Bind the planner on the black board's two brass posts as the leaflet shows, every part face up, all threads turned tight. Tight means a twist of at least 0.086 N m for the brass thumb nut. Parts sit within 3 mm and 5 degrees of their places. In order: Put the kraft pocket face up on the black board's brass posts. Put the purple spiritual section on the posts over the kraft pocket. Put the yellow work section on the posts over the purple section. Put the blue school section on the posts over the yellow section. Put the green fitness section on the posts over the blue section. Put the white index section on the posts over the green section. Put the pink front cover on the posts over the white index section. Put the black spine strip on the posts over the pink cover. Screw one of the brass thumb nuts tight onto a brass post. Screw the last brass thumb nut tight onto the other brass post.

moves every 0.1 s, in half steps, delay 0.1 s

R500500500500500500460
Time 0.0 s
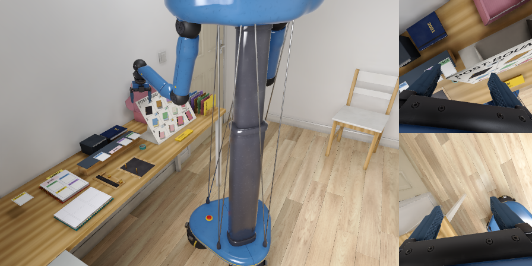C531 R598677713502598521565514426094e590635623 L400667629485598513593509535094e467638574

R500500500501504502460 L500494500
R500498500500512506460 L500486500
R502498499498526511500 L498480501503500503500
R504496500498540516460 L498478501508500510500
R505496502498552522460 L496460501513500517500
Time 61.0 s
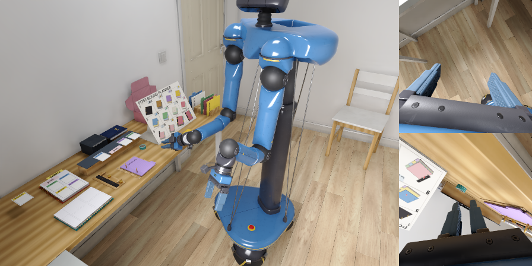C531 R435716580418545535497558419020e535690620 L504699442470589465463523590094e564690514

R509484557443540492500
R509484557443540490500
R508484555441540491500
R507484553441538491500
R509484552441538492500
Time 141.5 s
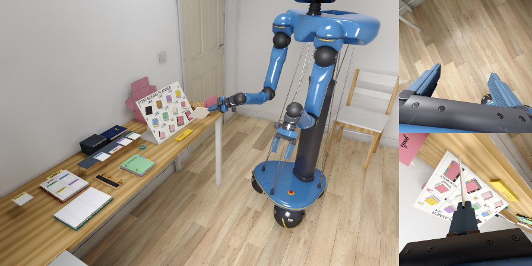C531 R505697650413540528507567426002e611687690 L590699520470589465463523590094e651690593

R503538435559466514500
R502540433559464514500
R502538433560464511500
R503538435557466510500
R504536438553468510500
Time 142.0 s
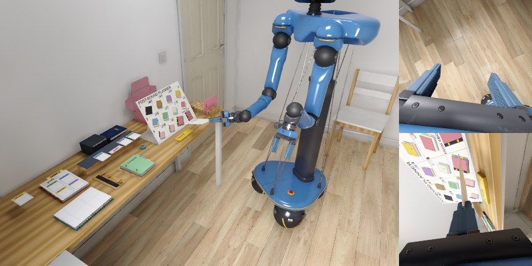C531 R505708631402516512513597479002e612687687 L590699520470589465463523590094e651690593

R504528454540476508500
R502518471526484505500
R501508487514492503500
hold
hold
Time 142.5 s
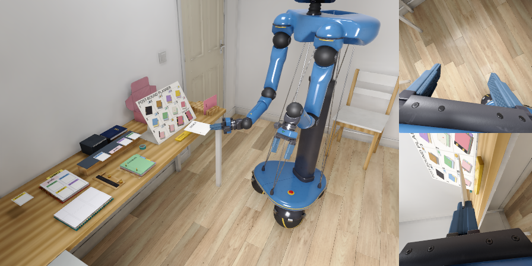C531 R506714622400508499508599509002e611686684 L590699520470589465463523590094e651690593

hold
B501500500
B503501500
B506503500
B510505500
B514507500
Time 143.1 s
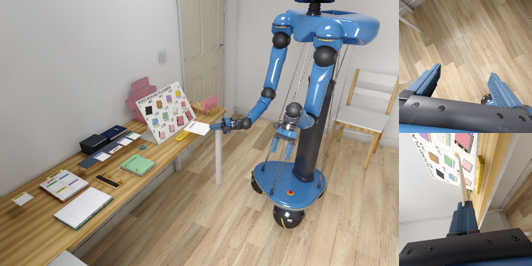C531 R505713621400508499508599509002e610686683 L589698519470589465463523590094e650690592

B517508500
B520509500
B522510500
B525511500
B527513500
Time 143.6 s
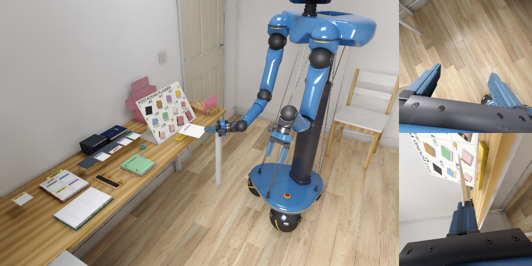C531 R496714613400508499508599509002e602686676 L580699511470589465463523590094e641690585

B530514500
B532515500
B534516500
B536516500
B538517501
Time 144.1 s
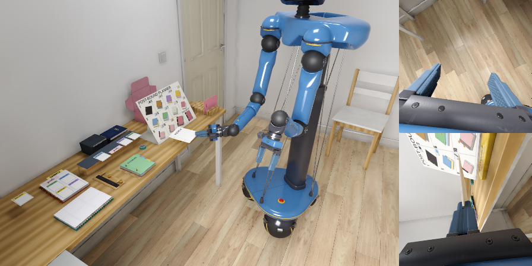C531 R481714600400508499508599509002e588686663 L565699498470589465463523590094e627690572

B539518501
B539518500
R499500498 B539518500
B540519500
B540519500
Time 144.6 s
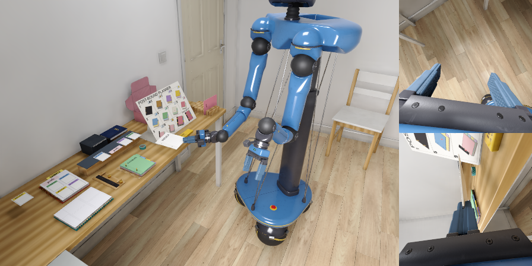C531 R463714584400508499508599509002e570686647 L547699482470589465463523590094e610690556

B540518500
B540518500
B539518500
B538517500
B536516500
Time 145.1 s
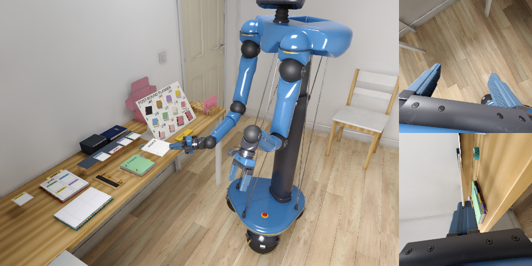C531 R445714568400509499508599509002e551686631 L529699466470589465463523590094e591690540

B535516500
B533516500
B531514500
B528513500
B526512501
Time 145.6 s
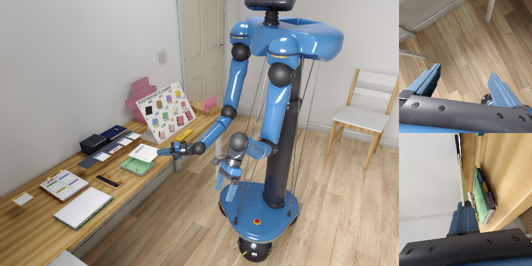C531 R429714554400509499508599509002e536686617 L514699452470589465463523590094e575690526

B523511500
B520509500
B517508500
B514507500
B511505500
